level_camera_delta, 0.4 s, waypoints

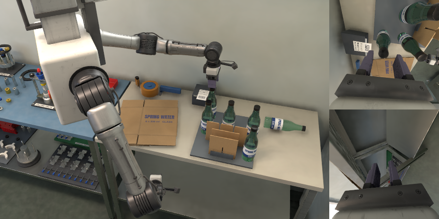R -72 1271 935, 3 57 82, -2 82 -57, 24. L 219 931 1272, 7 100 -3, -32 0 -95, 51. Base. Camera 2039, -2 66 75, 100 3 0

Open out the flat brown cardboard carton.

R500463500 L500462500500500501500 B500500500
